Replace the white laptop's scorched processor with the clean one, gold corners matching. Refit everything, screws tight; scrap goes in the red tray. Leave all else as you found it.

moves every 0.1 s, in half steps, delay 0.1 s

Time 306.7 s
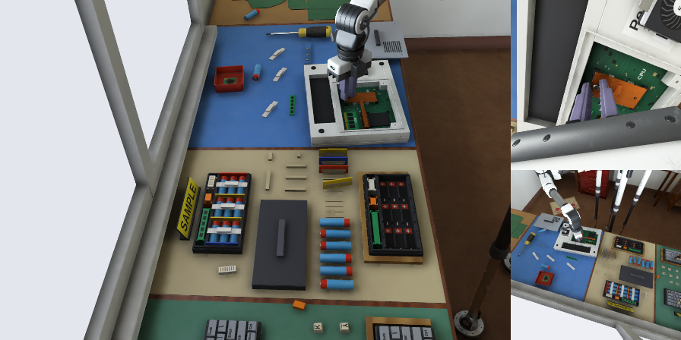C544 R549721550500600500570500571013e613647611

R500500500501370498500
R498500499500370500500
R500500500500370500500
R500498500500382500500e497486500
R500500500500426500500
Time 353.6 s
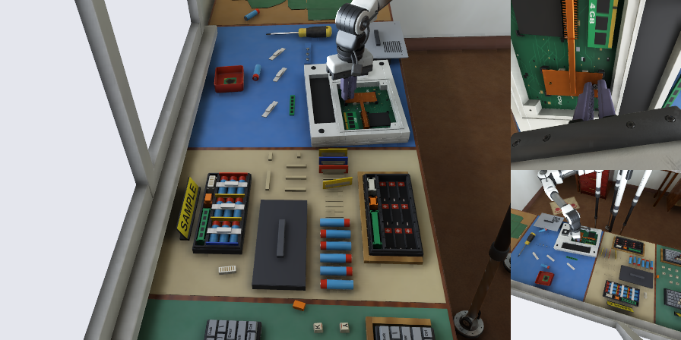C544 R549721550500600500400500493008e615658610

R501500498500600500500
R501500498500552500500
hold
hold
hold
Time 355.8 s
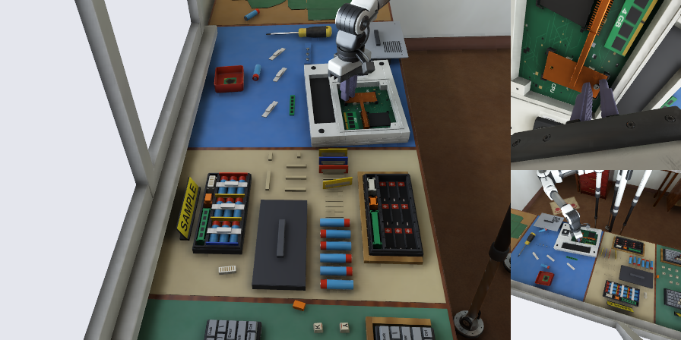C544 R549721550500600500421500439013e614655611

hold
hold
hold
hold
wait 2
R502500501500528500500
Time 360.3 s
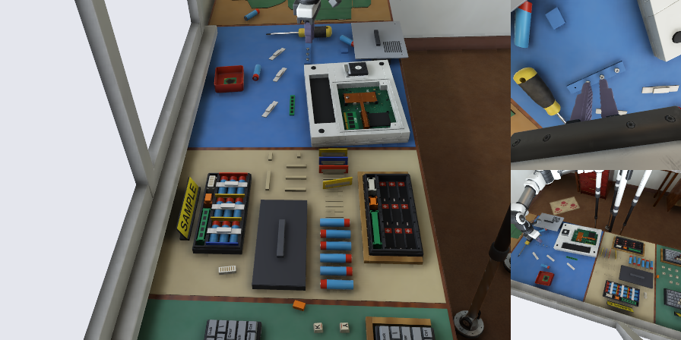C544 R527717621500600500480500402013e615652612

R496536507
R500518500
hold
R498500499500500500500
hold
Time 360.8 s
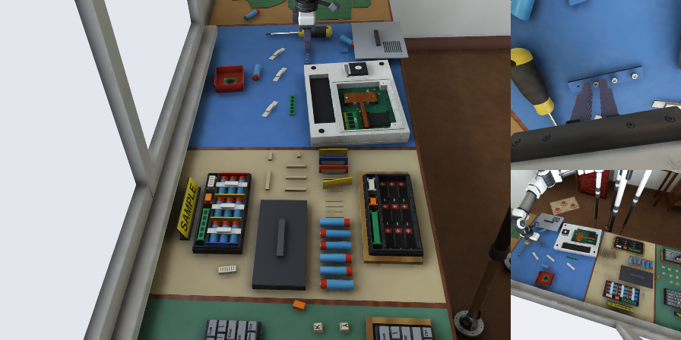C544 R526723623500600500491500400013e615654611

hold
R500504500
R502508501
R503512500
R500512500
R500508500
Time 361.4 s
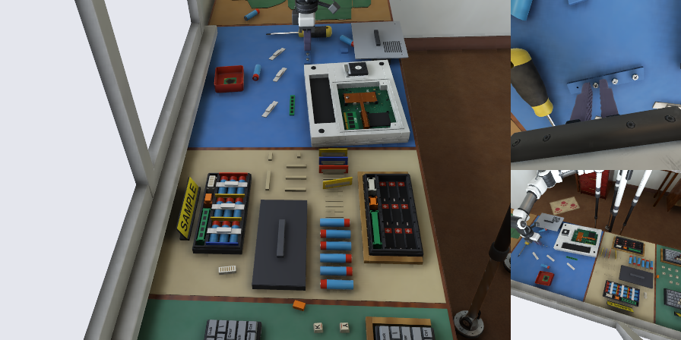C544 R526725623500600500491500400013e615655611

R500504500
hold
hold
R500500500500500500487
hold
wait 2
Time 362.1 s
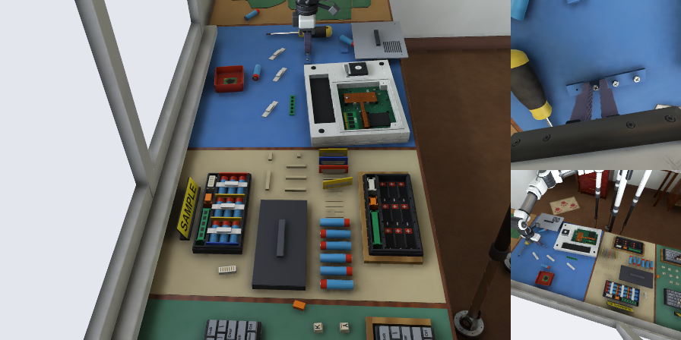C544 R526726623500600500491500400009e615655611

hold
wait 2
R500492500500498500500
R500478500500496500500
R502460494500480500500
R507446482500458500500
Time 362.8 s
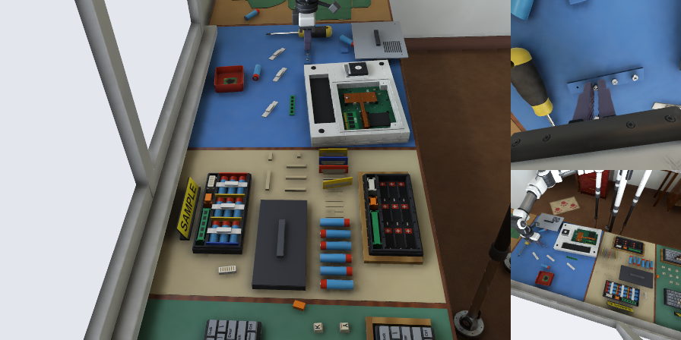C544 R526722623500600500496500400008e615653612

R516448466500434500500
R526460451500414500500
R533480441498400499500
R535490435498396499500e532502515
R535498432498396499500e529506512
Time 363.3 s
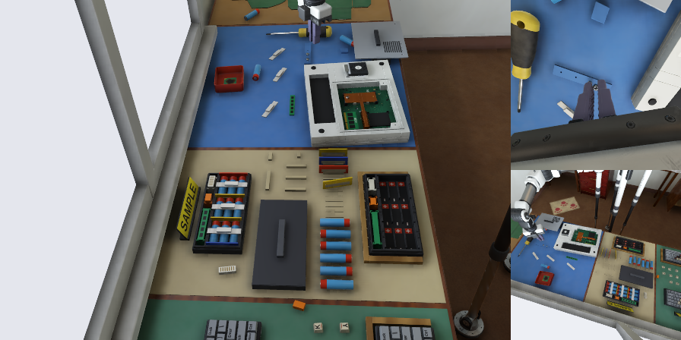C544 R533713611500600501564500423008e622648616

R536500434498398499500
R535500435500398500500
R535498435500398500500
R535500432498396499500
R535498432498396499500
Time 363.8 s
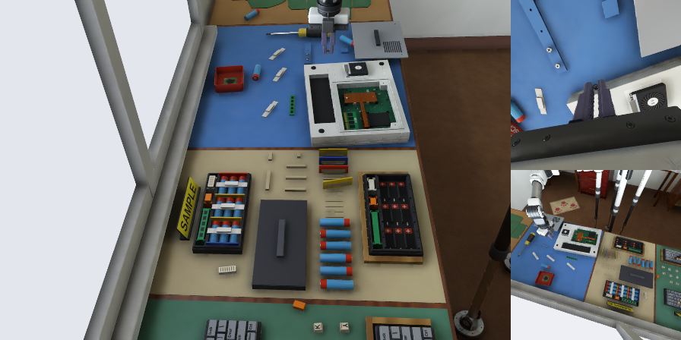C544 R542714594500600501600500501008e628648618

R535500432498396499500
R536498434500398500500e510502504
R536500434500398500500e504504501
R534500434500396500500
R534500434498396499500
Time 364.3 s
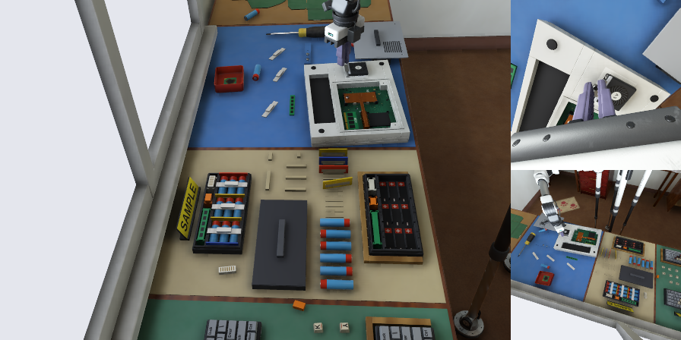C544 R551714577500600501562500579008e630647619

R535498432498396499500
R536498434500398500500
R536500434500396500500
R536502434500398500500e488498495
R535502432500402500500e484502494
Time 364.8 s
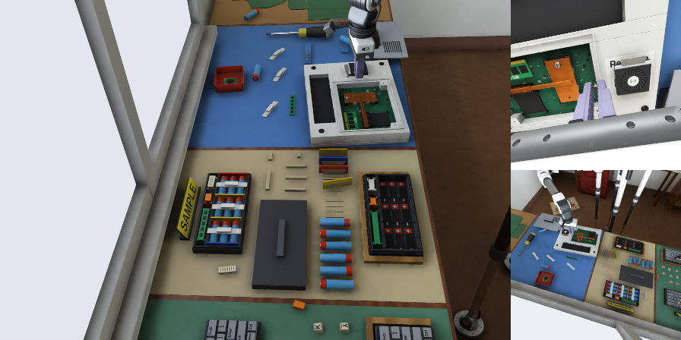C544 R560714561500600500478500597008e628645618

R532506435500420500500
R529516445500440500500
R519518463500464500500
R510522482
R503516497
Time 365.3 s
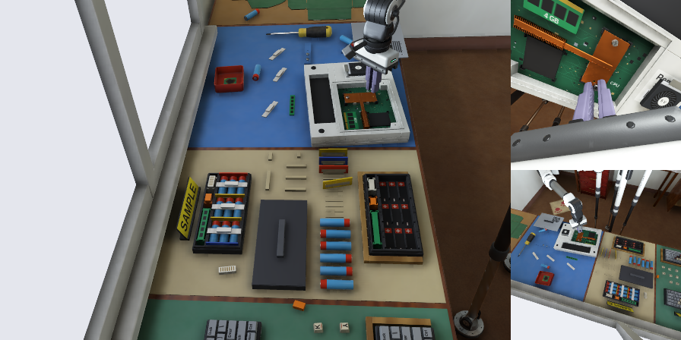C544 R566717549500600500436500577008e624646617

hold
R499502502500500500500
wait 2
R504500501
R507502501
R506504500
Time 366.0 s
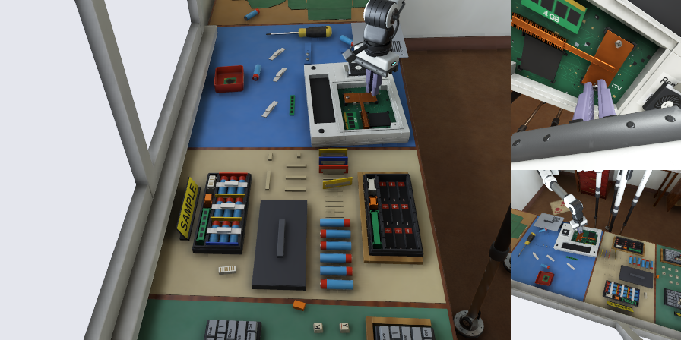C544 R567718550500600500436500577008e624646617

R498508499
R498506499
R500506500
R502504501
R500508500
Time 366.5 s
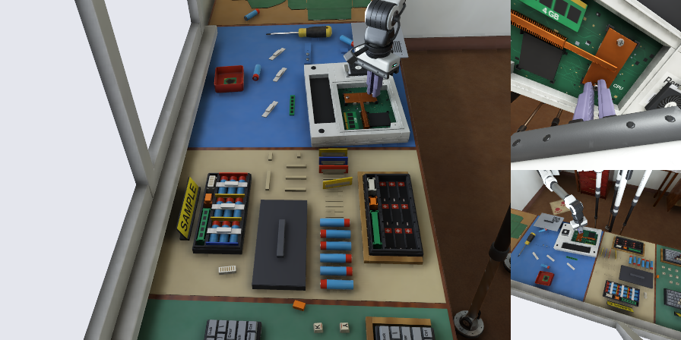C544 R567720549500600500436500577008e624647617

hold
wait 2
R500502500
R500496500
R500492500
R498488499
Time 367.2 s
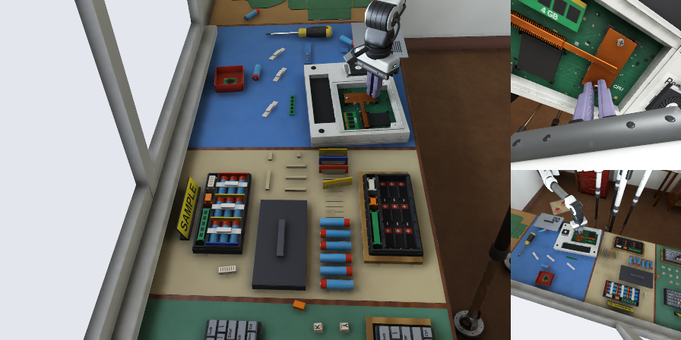C544 R567720549500600500437500577008e624647617

R498490499
hold
hold
hold
R503500503
R505502504
